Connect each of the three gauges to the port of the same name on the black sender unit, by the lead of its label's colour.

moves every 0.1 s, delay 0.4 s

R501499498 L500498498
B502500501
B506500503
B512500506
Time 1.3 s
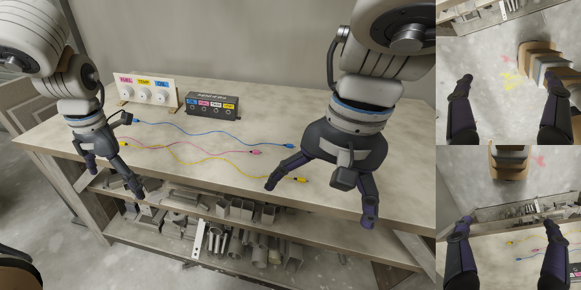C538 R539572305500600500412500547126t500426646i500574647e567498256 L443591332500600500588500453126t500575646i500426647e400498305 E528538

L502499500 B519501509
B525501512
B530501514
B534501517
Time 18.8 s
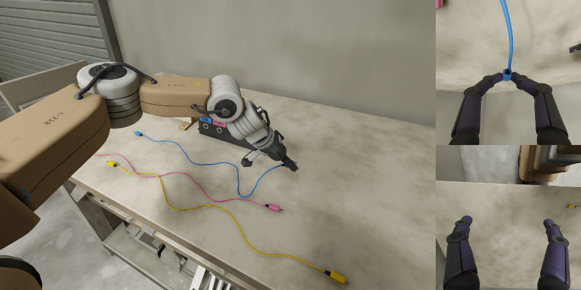C538 R622572257500600500412500547126t500426646i500574647e618497203 L549606367561575526461500592010t500510645i500484646e452542338 E528538

L456499525500487500500
L455500523500487500500
L454500520500488501500
L453499518500488501500
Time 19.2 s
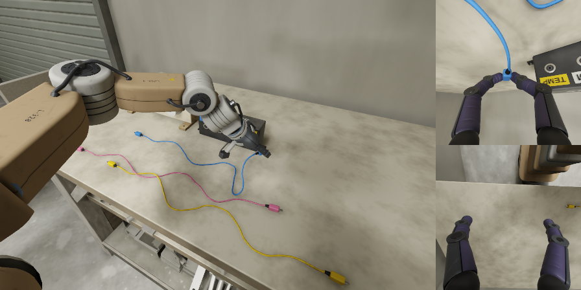C538 R622572257500600500412500547126t500426646i500574647e618498203 L531606380555575537444500583010t500510645i500484646e441541339 E528538

L453499519501488500500
L453501518500488500500
L454503519500488500500e481499495
L458505521500487500500e487500496
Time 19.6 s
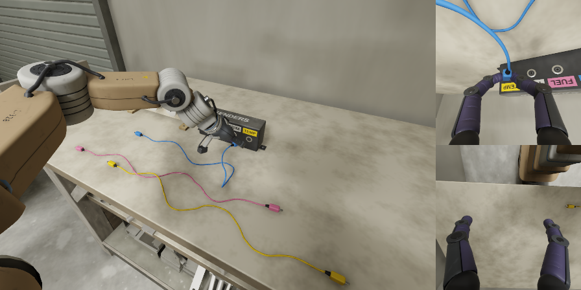C538 R622572257500600500412500547126t500426646i500574647e618498203 L512607391547575546429500571010t500510645i500484646e429541338 E528538

L464507522500487501500
L475509522500487501500
L487511519500489500500
L496509515501492500500t500485493i500525488
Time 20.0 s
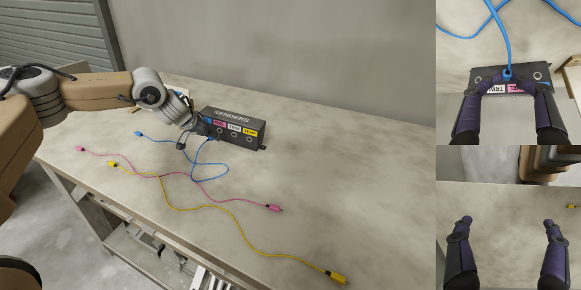C538 R622572257500600500412500547126t500426646i500574647e618498203 L492607400538575554418500557010t500510645i500484646e418542336 E528538

L501507509501495500500t500487494i500523490
L502503504
L501500501500499500500
hold
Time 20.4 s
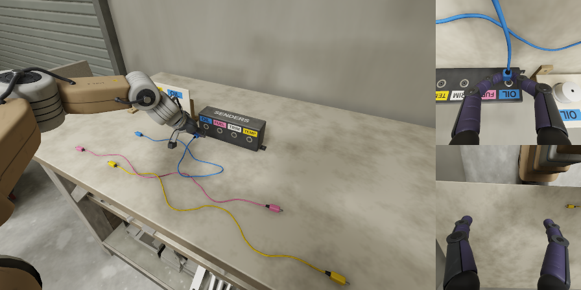C538 R622572258500600500412500547126t500426646i500574647e619498203 L480612410527575560409500541010t500510645i500484646e418544336 E528538

hold
hold
hold
hold
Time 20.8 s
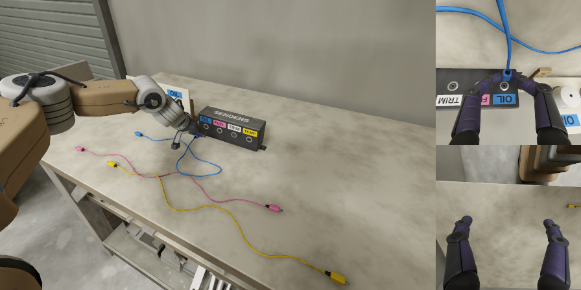C538 R622572257500600500412500547126t500426646i500574647e619498203 L480615413524575561407500536010t500510645i500484646e421546337 E528538

L501498498
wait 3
L504496504501499500500
L508494509501497500500
L508494509501497500500
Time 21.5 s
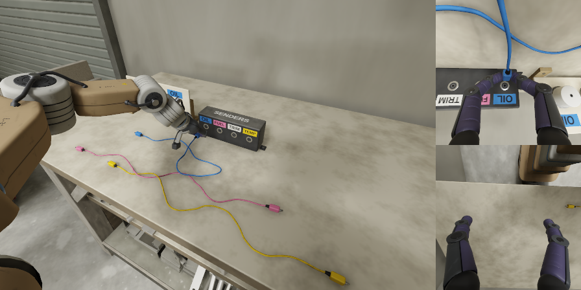C538 R622572257500600500412500547126t500426646i500574647e619498203 L481615413524575561407500536010t500510645i500484646e421546337 E528538

L506495506501498500500
L504497505
L503498505
L502498504
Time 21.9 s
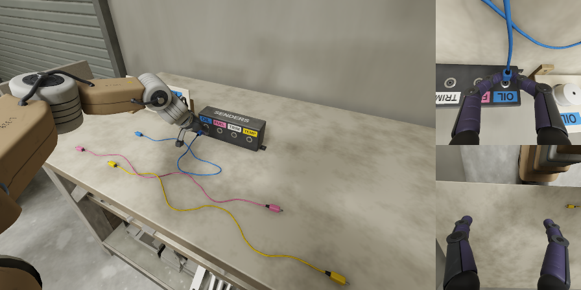C538 R622572258500600500412500547126t500426646i500574647e619498203 L483613415522575563406500534010t500510645i500484646e425545338 E528538

L502498503
L502499503
L501499503
L503499504t500483491i500527486
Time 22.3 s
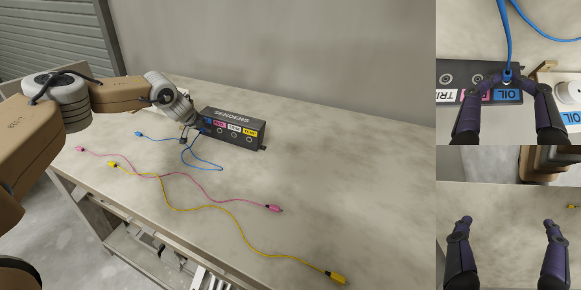C538 R622572257500600500412500547126t500426646i500574647e618498203 L485613418522574563405500533010t500510645i500484646e429546338 E528538

L504499505t500480489i500532482
L503499505t500477487i500535479
L503498505t500474485i500538476
L503498505t500472482i500542472
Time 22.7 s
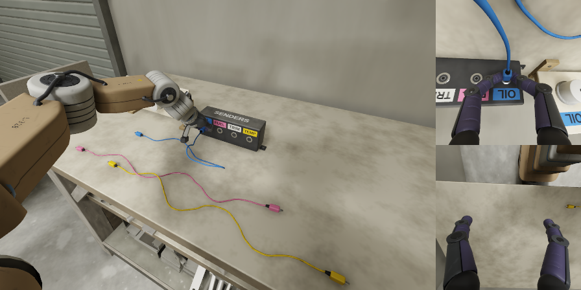C538 R622572258500600500412500547126t500426646i500574647e619498203 L485613420522575563405500533009t500510645i500484646e431546339 E528538

L503499506t500470481i500543471
L503499505
L503498503t500471481
hold
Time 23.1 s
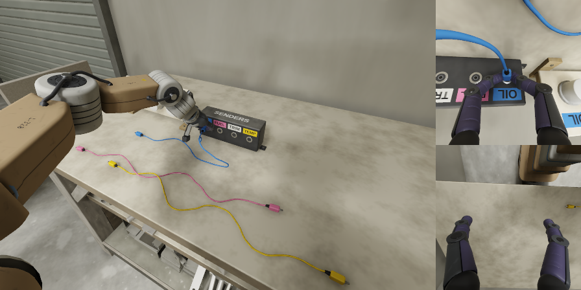C538 R623572258500600500412500547126t500426646i500574647e619498204 L486613422521575563406499533008t500510645i500485645e434546340 E528538

hold
hold
hold
hold
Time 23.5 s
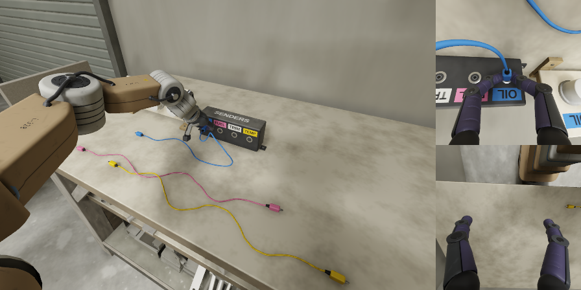C538 R623572258500600500412500547126t500426646i500574647e619498204 L487613423521575563406499533008t500510645i500485645e435547340 E528538

hold
hold
L504498504
L504498506
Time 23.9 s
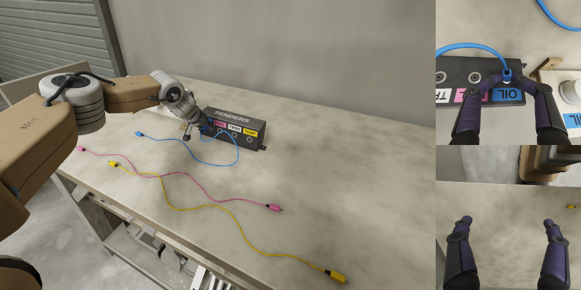C538 R623572258500600500412500547126t500426646i500574647e619498205 L487613423521575563406499533008t500510644i500485645e435547340 E528538

hold
hold
hold
hold
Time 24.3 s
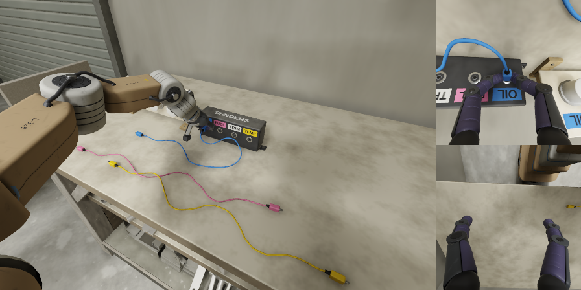C538 R623572258500600500412500547126t500426646i500574647e619498205 L487613423521575563406499533008t500510644i500485645e436547340 E528538

hold
hold
hold
L502498501
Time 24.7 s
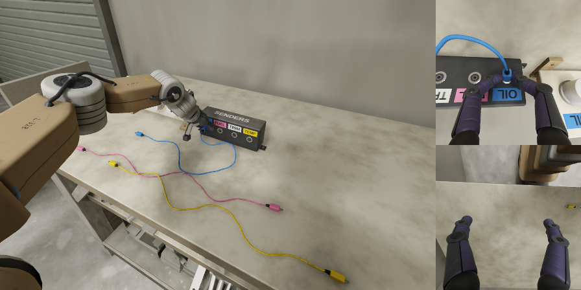C538 R623572258500600500412500547126t500426646i500574647e619498205 L487613423521575563406499533008t500510644i500485645e436547340 E528538

L499498496
L499499496
hold
hold
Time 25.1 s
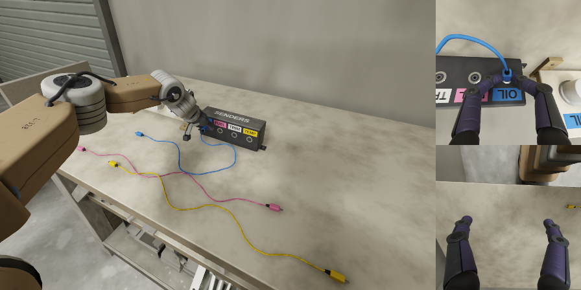C538 R623572258500600500412500547126t500426646i500574647e619498205 L487613423521575563406499533008t500510644i500485645e436547340 E528538

L500498497t500477487i500534481
Lt500492496i500513495
Lt500501500i500499500
Lt500503500i500497500
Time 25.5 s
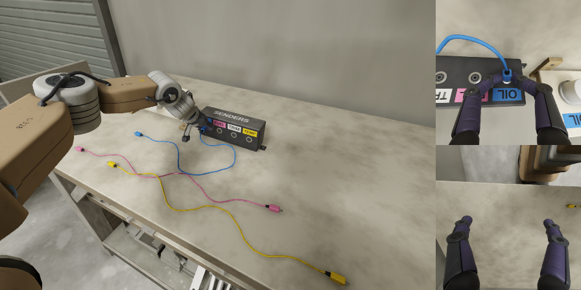C538 R622572258500600500412500547126t500426646i500574647e619498203 L486613421522574563406500533008t500510644i500485645e433546339 E528538

Lt500504500i500495500
Lt500513500i500489500
Lt500514500i500491501
Lt500509501i500495501
hold
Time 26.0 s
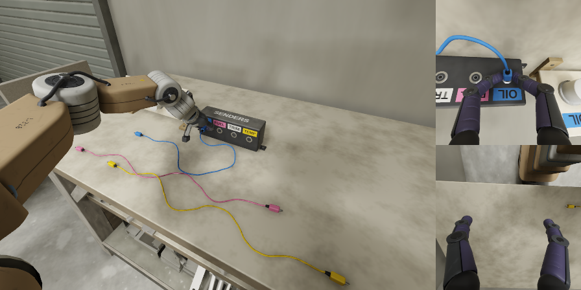C538 R622572257500600500412500547126t500426646i500574647e618498203 L486613421522574563406500533014t500514645i500483645e432546339 E528538

hold
L499497498i500499501
L497491493500502499500
L495484486500504499500
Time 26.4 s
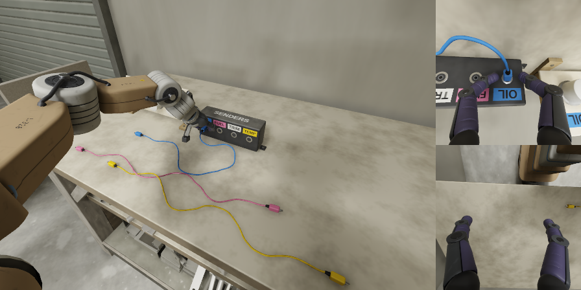C538 R622572257500600500412500547126t500426646i500574647e618498203 L486613421522574563406500533035t500526646i500475646e432546339 E528538

L496476477500508500500
L500473470500511500500e477483496
L510475465500514500500
L521479461500516500500
L530486462499516500500
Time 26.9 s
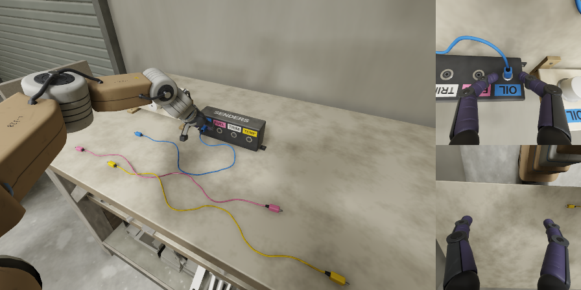C538 R622572257500600500412500547126t500426646i500574647e618498203 L485610418524574563406500535036t500526646i500474647e428545338 E528538

L534492463499516500500
L537496463500518500500
L536498463500518500500
L535498461500518500500
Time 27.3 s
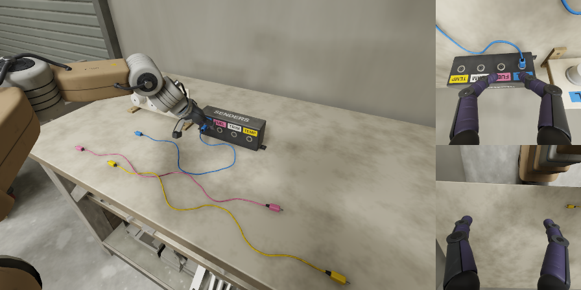C538 R622572257500600500412500547126t500426646i500574647e618497203 L490599404536574557415500553036t500526646i500474647e418538336 E528538

L533498460500518500500e513497503
L530499459499519500500e510498502
L527499458499519500500e510499502
L524499457500518500500e510500502
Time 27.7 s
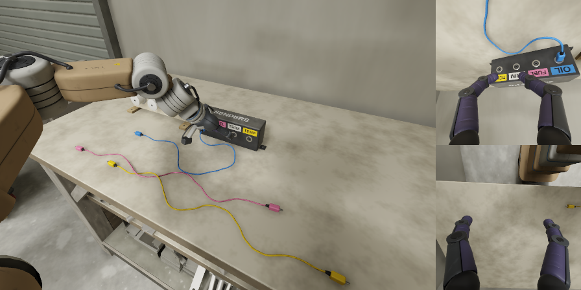C538 R622572258500600500412500547126t500426646i500574647e618497203 L504598390547574548429500570036t500526646i500474647e421538336 E528538

L523499454500518500500e511500502
L521500454500517500500e511501502
L519503454500517500500e512502502
L516508457499518500500
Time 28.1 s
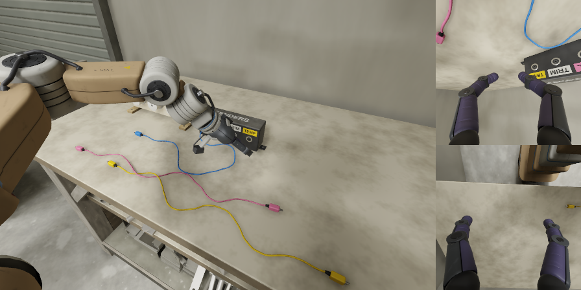C538 R622572258500600500412500547126t500426646i500574647e618497203 L519598371559574532453500588036t500526646i500474647e425537337 E528538

L513513464499517500500
L509517474500514499500
L505519483500511499500
L501517491500508500500
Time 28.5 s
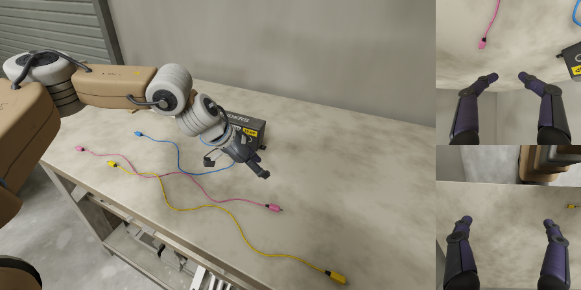C538 R622572258500600500412500547126t500426646i500574647e618497203 L529599351565574516477499597036t500526646i500474647e429537338 E528538

L500514497500506500500
L499508498
L499502499
hold
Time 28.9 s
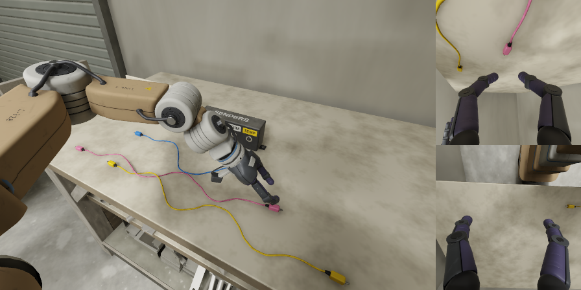C538 R622572258500600500412500547126t500426646i500574647e618497203 L534606338567574501499500600036t500526646i500474647e433542339 E528538

hold
hold
hold
hold
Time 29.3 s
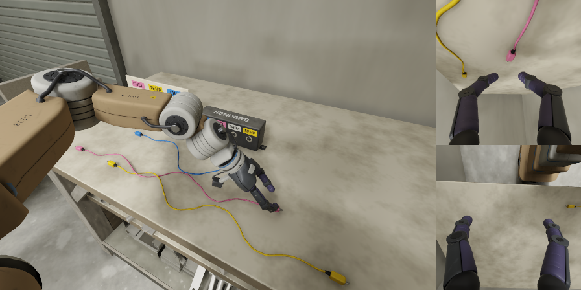C538 R622572257500600500412500547126t500426646i500574647e618497203 L534610337567574498504500600036t500526646i500474647e433544339 E528538

L498499500
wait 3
L501507501
L504514502
L504517502
L503516502500500500500
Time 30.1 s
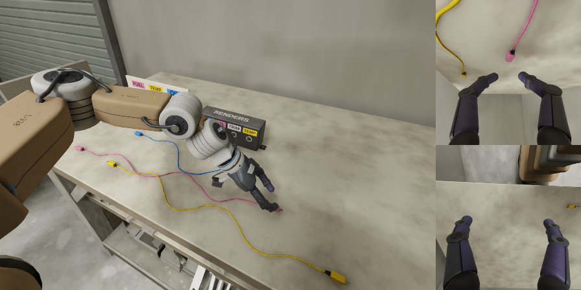C538 R622572258500600500412500547126t500426646i500574647e618497203 L534610338567574498504500600036t500526646i500474647e433544339 E528538

L502514501
L501512499
L499510500500500500500
L499507499
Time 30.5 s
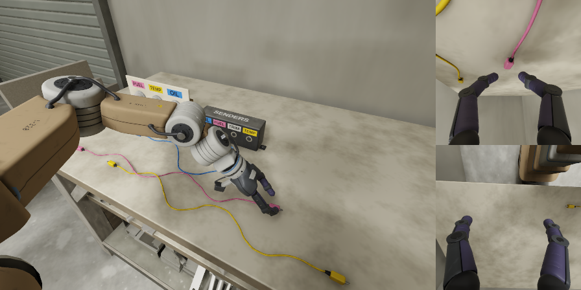C538 R622572258500600500412500547126t500426646i500574647e618497203 L536617339567574497504500600036t500526646i500474647e435548339 E528538

L499503499
hold
hold
Lt500495500i500506500
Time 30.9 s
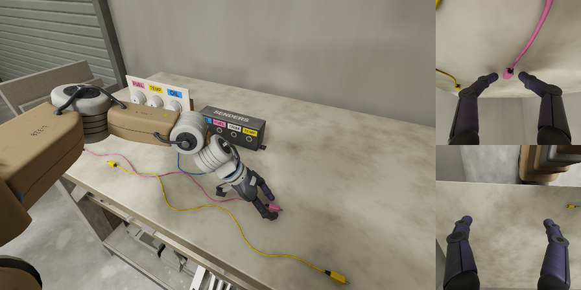C538 R622572257500600500412500547126t500426646i500574647e618497203 L536622339567575497504500600036t500526646i500474647e437551339 E528538

hold
Lt500495500
Lt500495500i500506500
Lt500495500i500506500
Lt500495500i500506500
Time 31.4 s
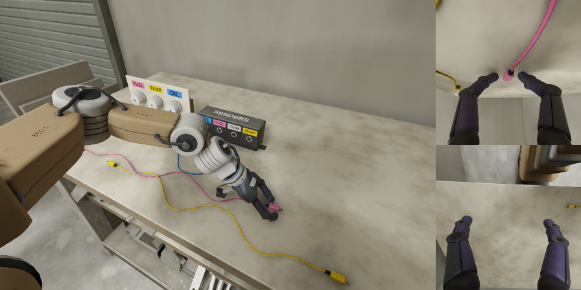C538 R622572258500600500412500547126t500426646i500574647e618497203 L537622339567574497504500600032t500524646i500475647e437552339 E528538

Lt500495500i500507499
Lt500495500i500507499
Lt500495500i500507499
Lt500494497i500510496
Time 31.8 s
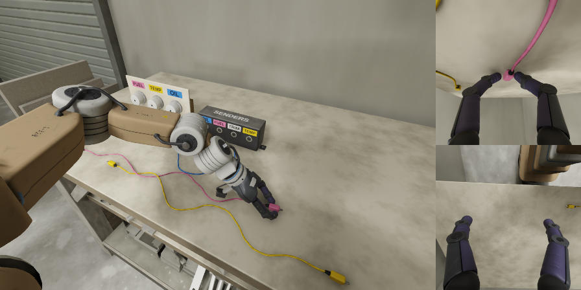C538 R622572258500600500412500547126t500426646i500574647e618497203 L537622339567574497504500600021t500518646i500480647e437552339 E528538

Lt500482491i500528486
Lt500471482i500542472
Lt500471482i500543470
Lt500477487i500536478
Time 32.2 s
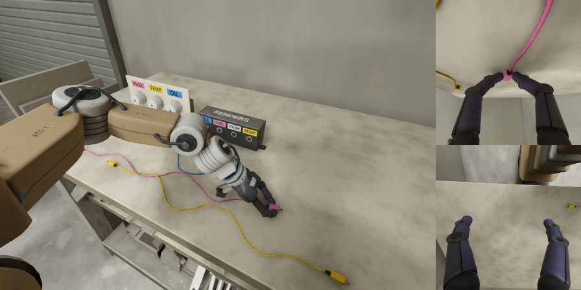C538 R622572258500600500412500547126t500426646i500574647e618497203 L537622339567574497504500600013t500514647i500484647e437552339 E528538

Lt500484492i500528485
Lt500488495i500523489
hold
hold
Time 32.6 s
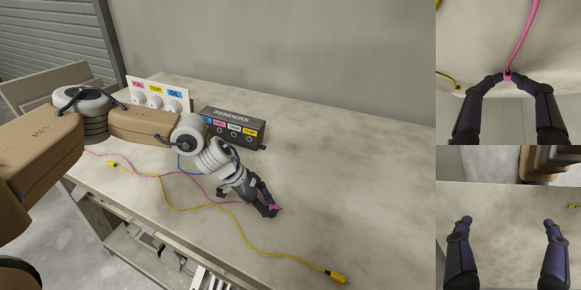C538 R622572258500600500412500547126t500426646i500574647e618497203 L537623339567574497504500600008t500511644i500486646e437552339 E528538

L498489500500498500500e501490501
L498478502500495500500e498485501
L496469506500491500500e496484500
Re500499503 L493466513500488500500e493482500
